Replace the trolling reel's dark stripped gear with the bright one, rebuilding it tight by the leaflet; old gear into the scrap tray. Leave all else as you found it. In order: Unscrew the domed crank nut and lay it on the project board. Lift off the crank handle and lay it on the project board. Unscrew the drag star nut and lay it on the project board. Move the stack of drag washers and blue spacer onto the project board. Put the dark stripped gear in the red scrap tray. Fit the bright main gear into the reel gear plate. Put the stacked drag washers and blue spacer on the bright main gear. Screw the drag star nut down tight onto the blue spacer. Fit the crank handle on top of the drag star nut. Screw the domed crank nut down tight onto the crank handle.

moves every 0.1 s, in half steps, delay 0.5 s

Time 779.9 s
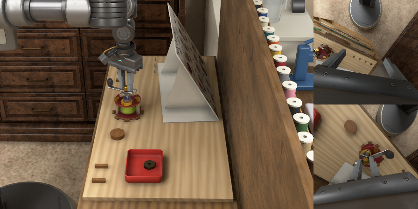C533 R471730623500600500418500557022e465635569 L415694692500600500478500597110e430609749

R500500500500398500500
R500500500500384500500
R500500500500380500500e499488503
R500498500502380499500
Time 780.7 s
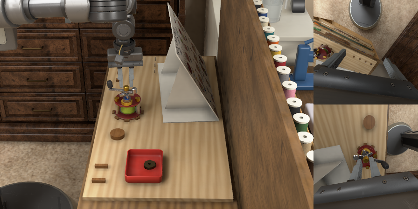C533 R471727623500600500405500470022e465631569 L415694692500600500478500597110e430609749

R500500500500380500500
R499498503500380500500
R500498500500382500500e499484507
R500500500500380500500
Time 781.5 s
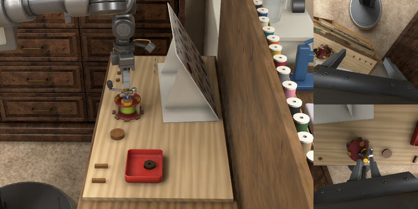C533 R471727623500600500540500408022e465626572 L415694692500600500478500597110e430609749

R500498500500380500500e500508496
R498500501500380500500
R500500500500380500500
R500504500500380500500
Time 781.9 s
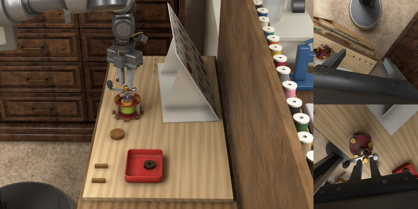C533 R471727623500600500595500468022e464624573 L415694692500600500478500597110e430609749

R500510500500382500500e501494508
R498514501500400500500
R500512500500430500500
R500508500500462500500
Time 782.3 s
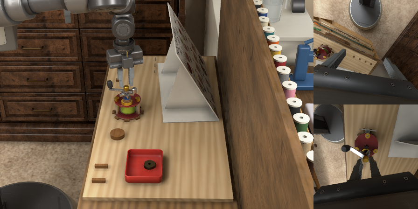C533 R471727623500600500587500550022e464624572 L415694692500600500478500597110e430609749

hold
R499502498500498500488
hold
hold
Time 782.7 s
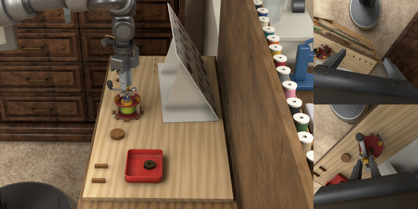C533 R471729624500600500535500594022e465624574 L415694692500600500478500597110e430609749

hold
R498500501500518500500
R498500501500552500500
R500500500500586500500
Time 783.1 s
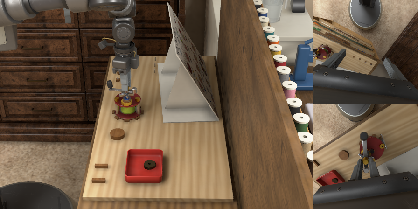C533 R471729623500600500529500596018e465624574 L415694692500600500478500597110e430609749

R500500500500610500500e501510497
R500500500500620500500
R500500500500626500500
R500500500500628500500e500510491
R500500500500628500500
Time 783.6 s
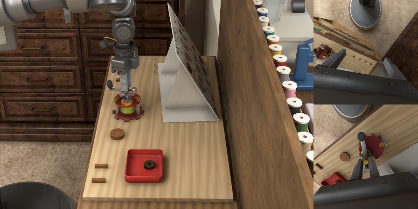C533 R471729623500600500551500586018e465625573 L415694692500600500478500597110e430609749

R500500500500628500500
R500500500500626500500e500512491
R500500500500626500500
R500500500500626500500
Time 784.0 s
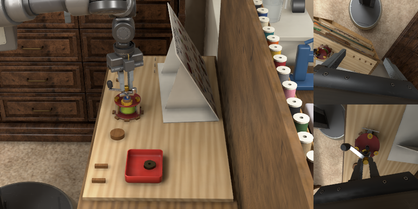C533 R471730623500600500598500519018e465628572 L415694692500600500478500597110e430609749

R500500500500628500500e500510496
R500500500500628500500
R500500500500628500500
R500500500500626500500e499508494
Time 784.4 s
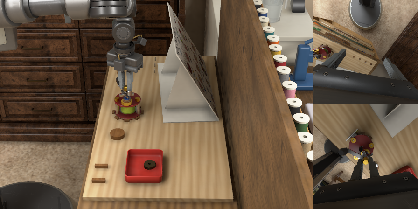C533 R471730623500600500577500436018e465630571 L415694692500600500478500597110e430609749

R502500499500626500500
R502500499500626500500
R500500500500628500500
R500500500499626498500e501508497
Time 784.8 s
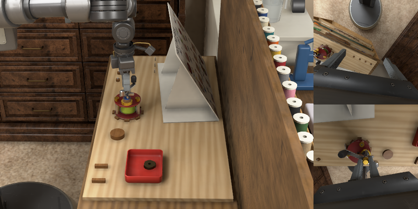C533 R470730623500600500498500400018e465633570 L415694692500600500478500597110e430609749

R499500498500626500500
R499500498500626500500
R499500498500628500500e500492504
R499500498500626500500e500484511
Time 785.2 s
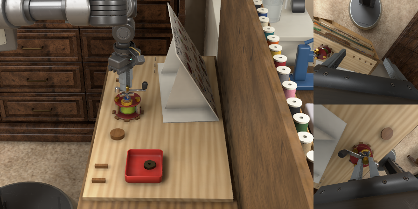C533 R471730624500600500421500439018e465636568 L414694692500600500478500597110e430609749

R499500498498628501500
R499500498500628500500
R499500498500600500500e500506500
R499500498500554500500
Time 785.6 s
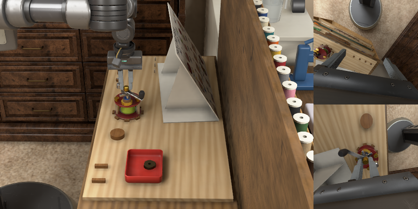C533 R471730624500600500403500522018e465636568 L415694692500600500478500597110e430609749

hold
hold
hold
R500500500500498500510
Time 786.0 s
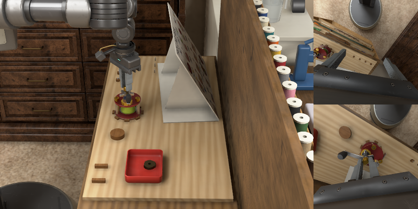C533 R471730624500600500455500589018e465637568 L415694692500600500478500597110e430609749

R499500498500498500504
R499500498500500500500
hold
R499494503
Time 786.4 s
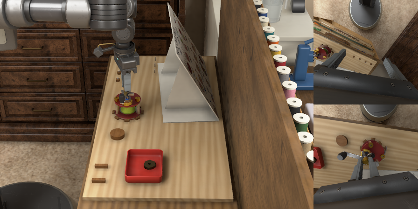C533 R471730624500600500468500595018e465636568 L415694692500600500478500597110e430609749

R499484503
R501482502500482500500
R501488502500450500500
R498496501500420500500
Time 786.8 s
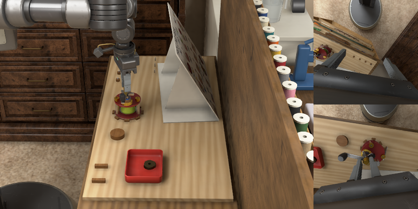C533 R471730623500600500468500595022e465636568 L415694692500600500478500597110e431609749

R500500500500398500500e499488503
R500500500500386500500
R500498500500382500500
R498498501500380500500
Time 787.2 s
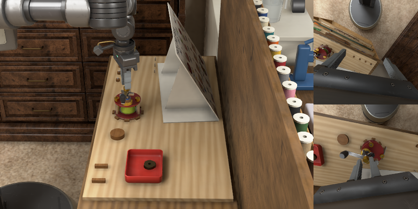C533 R471727623500600500454500589022e465635568 L415694692500600500478500597110e431609749

R500500500500380500500e500484504
R500500500500380500500
R500500500500382500500
R499500498500382500500
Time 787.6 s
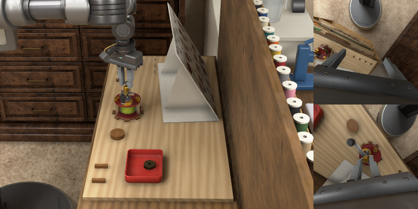C533 R471727623500600500405500532022e465633568 L415694692500600500478500597110e430609749

R500500500500382500500e500488504
R500498500500382500500
R500498500499380498500
R500500500499380498500e500488504
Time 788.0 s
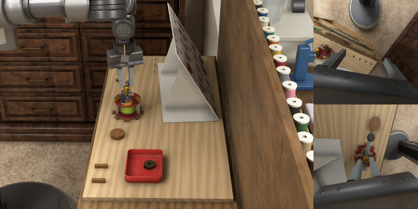C533 R471727624500600500413500451022e465630569 L415694692500600500478500597110e430609749

R498500501500380500500
R498500501501382502500
R500500500500382500500e499486507
R502500499500382500500
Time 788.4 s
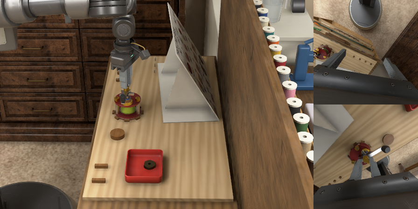C533 R471727623500600500477500403022e465628570 L415694692500600500478500597110e430609749

R500498500500382500500
R500502500500382500500
R500508500500382500500
R500512500500382500500e503512501
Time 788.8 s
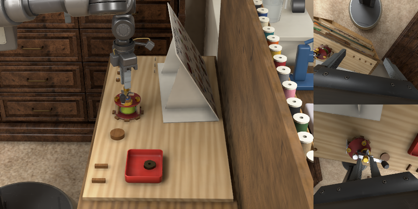C533 R471727623500600500558500418022e465626572 L415694692500600500478500597110e430609749

R500512500500380500500
R500510500500400500500
R498506501500432500500
R498502501501464502488
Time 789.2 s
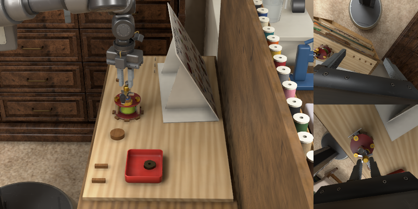C533 R471728623500600500599500487022e465625573 L414694692500600500478500597110e430609749

R500500500501484502500
R500500500500496500500
hold
hold
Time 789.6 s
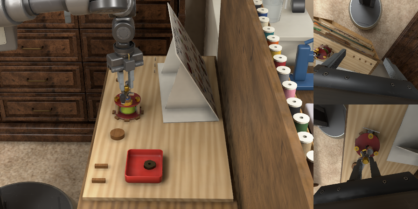C533 R471730623500600500585500553022e465626573 L415694692500600500478500597110e430609749

hold
R500500500500518500500
R500500500500548500500
R500500500500580500500
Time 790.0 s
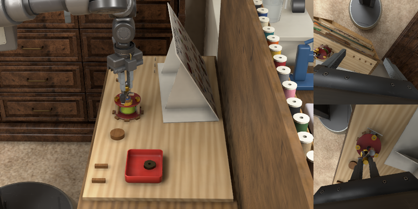C533 R471730623500600500581500559018e465626573 L415694692500600500478500597110e430609749

R500500500500602500500e500508496
R500500500500614500500
R500500500500618500500
R500500500500620500500
R500500500500620500500e500508496
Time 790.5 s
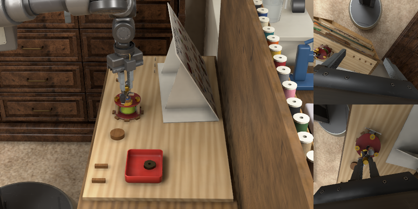C533 R471730623500600500592500540018e465628572 L415694692500600500478500597110e430609749

R500500500500618500500
R500500500500618500500
R500500500500618500500
R500500500500618500500e500508496
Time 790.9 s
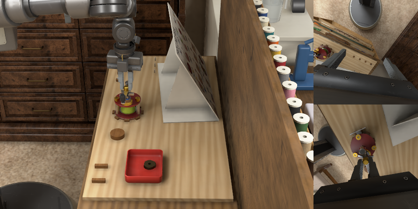C533 R471730623500600500593500463018e465630571 L415694692500600500478500597110e430609749

R500500500500618500500
R500500500500618500500
R500500500500620500500
R500500500500620500500e500506500
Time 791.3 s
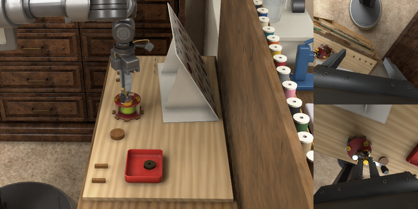C533 R471730623500600500535500406018e465633570 L415694692500600500478500597110e430609749

R500500500500620500500
R500500500500618500500
R499500498500618500500
R499500498500618500500e500508500
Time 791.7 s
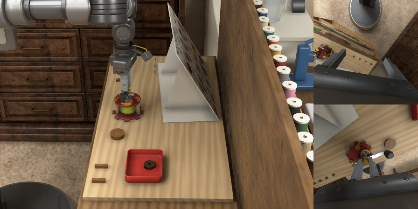C533 R471730624500600500454500411018e465635569 L415694692500600500478500597110e430609749

R499500498500618500500e500490504
R499500498500618500500e500486504
R499500498500618500500
R500500500500618500500
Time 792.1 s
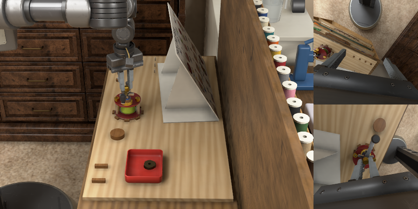C533 R471730624500600500403500474018e465637568 L415694692500600500478500597110e430609749

R500500500501594502500e500506500
R499500498500550500500
hold
R500500500500502500500
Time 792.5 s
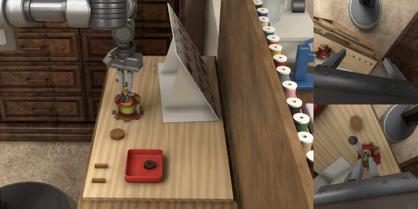C533 R471730624501600500416500554018e465636569 L414694692500600500478500597110e430609749

hold
R499500498500500500510
R499500498500500500504
hold
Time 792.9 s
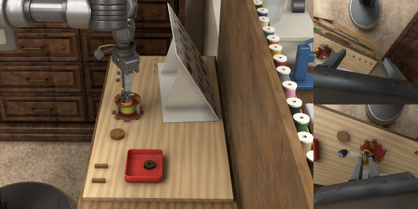C533 R471730623500600500455500589018e465637568 L415694692500600500478500597110e430609749

hold
R500498500
R500488500
R501480502500494500500
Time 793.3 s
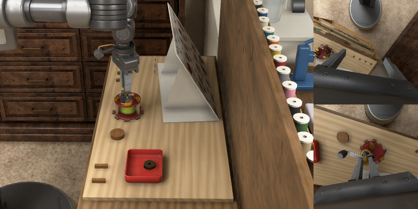C533 R471730623500600500455500589018e465637568 L415694692500600500478500597110e430609749

R499484503500468500500
R498494501500436500500
R500498500500408500500
R500500500500390500500e500486504
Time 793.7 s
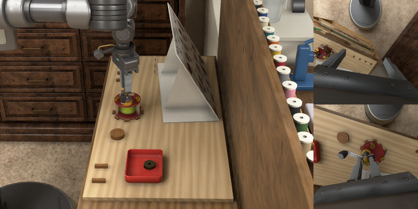C533 R471730623500600500455500589022e465636568 L415694692500600500478500597110e430609749

R500500500500384500500
R500498500500382500500
R500500500500382500500
R500500500500382500500e500488504
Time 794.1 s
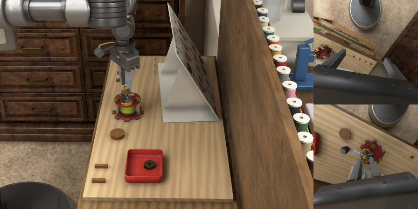C533 R471727623500600500430500572022e465634568 L414694692500600500478500597110e430609749

R500500500500382500500
R500498500500382500500
R498500501500382500500e500486504
R498500501500384500500
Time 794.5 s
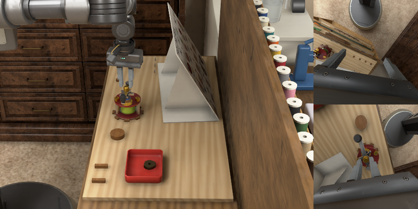C533 R471727623500600500400500499022e465632569 L415694692500600500478500597110e430609749

R500498500500382500500
R499498498500384500500
R500500500502382499500e498486505
R500500500502384499500
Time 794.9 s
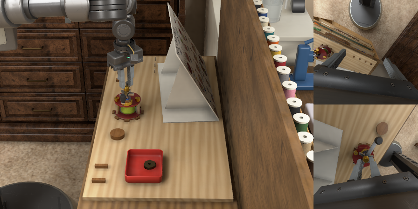C533 R471727623500600500433500426022e465630570 L415694692500600500478500597110e430609749

R500500500500382500500
R498500501500382500500
R500500500500384500500e499486507
R500500500500382500500
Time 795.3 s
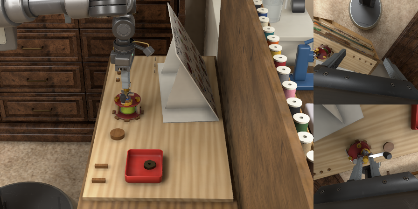C533 R471727623500600500509500400022e465628571 L415694692500600500478500597110e430609749

R500504500500382500500
R500510500500382500500
R500512500500384500500e504518498
R500512500500388500500e504516498
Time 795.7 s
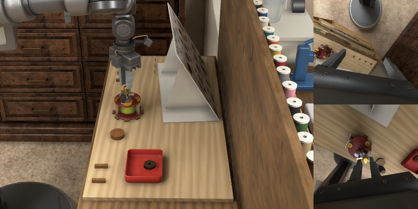C533 R470727623500600500580500439022e465625572 L415694692500600500478500597110e430609749

R500508500502416499500
R500504500500448500488
R498500501500476500500
hold
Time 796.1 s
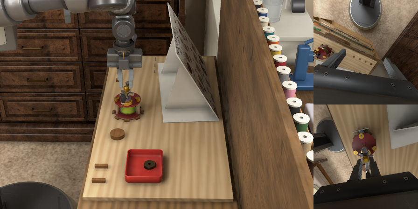C533 R471728623500600500598500518022e465626573 L414694692500600500478500597110e430609749

hold
hold
hold
hold
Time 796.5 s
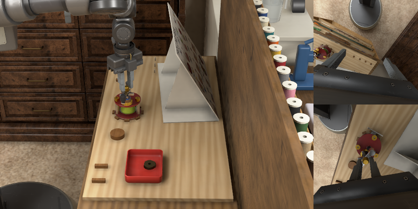C533 R471730623500600500577500564022e465626573 L415694692500600500478500597110e430609749

hold
R500500500500506500500
R500500500500532500500
R500500500500566500500
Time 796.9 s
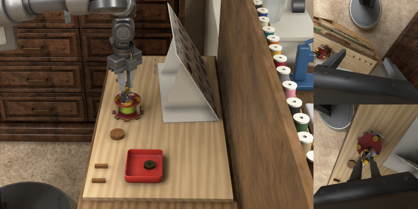C533 R471730623500600500575500566021e465626573 L415694692500600500478500597110e430609749

R500500500500594500500
R500500500500610500500e500508496
R500500500500616500500
R500500500500616500500
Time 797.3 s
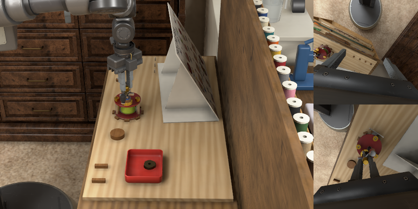C533 R471730624500600500578500563018e465627573 L415694692500600500478500597110e430609749

R500500500500618500500e500510491
R500500500500618500500
R500500500500620500500
R500500500500618500500e500510496
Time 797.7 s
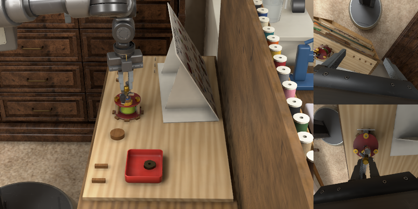C533 R471730624500600500600500501018e465629572 L415694692500600500478500597110e430609749

R500500500500618500500
R500500500500618500500
R500500500500618500500e499508494
R500500500500620500500
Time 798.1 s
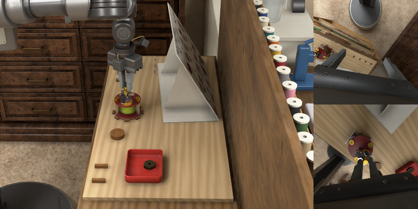C533 R471730624500600500569500427018e465632570 L415694692500600500478500597110e430609749

R500500500500620500500
R500500500500620500500
R500500500500618500500e500508496
R500500500500618500500
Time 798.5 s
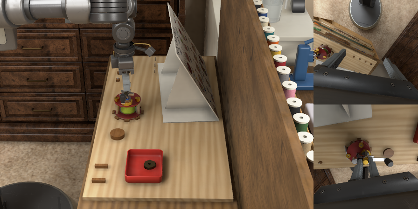C533 R471730623500600500492500400018e465634569 L415694692500600500478500597110e430609749

R500500500500618500500
R500500500500618500500e500502500
R500500500500618500500e500486504
R500500500500620500500
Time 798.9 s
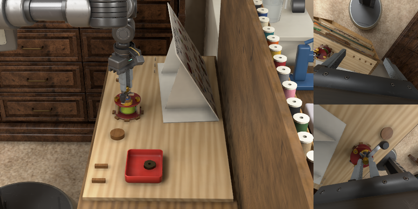C533 R471730623500600500421500439018e465636569 L415694692500600500478500597110e430609749

R500500500500620500500e500500500
R500500500500612500500
R500500500500572500500
hold
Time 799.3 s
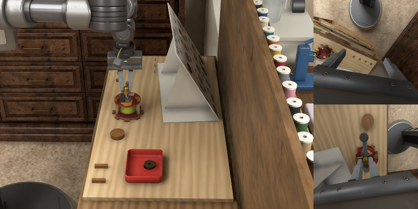C533 R471730623500600500401500517018e465636569 L415694692500600500478500597110e430609749

R500500500500506500500
hold
hold
R500500500500500500522
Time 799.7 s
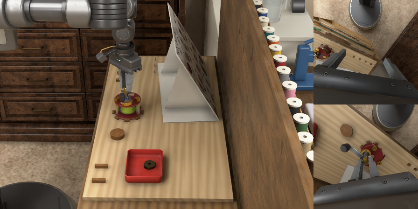C533 R471730623500600500442500582018e465637568 L415694692500600500478500597110e430609749

hold
hold
hold
R500500500500482500500
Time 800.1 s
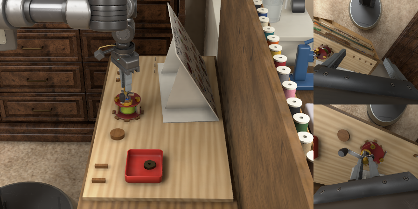C533 R471730623500600500448500585018e465637568 L415694692500600500478500597110e430609749

R500500500500452500500
R500500500500422500500e500490504
R500500500500402500500
R498498501500392500500
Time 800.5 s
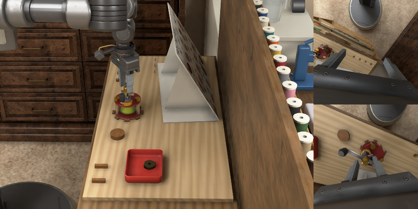C533 R471730623500600500448500585040e465637568 L415694692500600500478500597110e430609749

R498500501500388500500e501488506
R500500500500388500500
R500500500500386500500
R500500500500386500500
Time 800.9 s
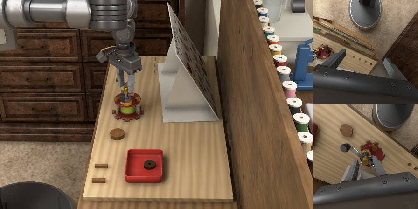C533 R471730623500600500419500559040e465636569 L415694692500600500478500597110e430609749

R500500500500388500500e500486504
R499500498500406500500
R498498501500436500500
R500498500500462500500
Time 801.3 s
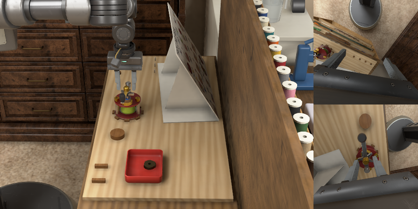C533 R471730623500600500401500485040e465634570 L415694692500600500478500597110e430609749

R500500500500474500500
R500500500500478500500
R500500500500480500500
R500494500500486500482
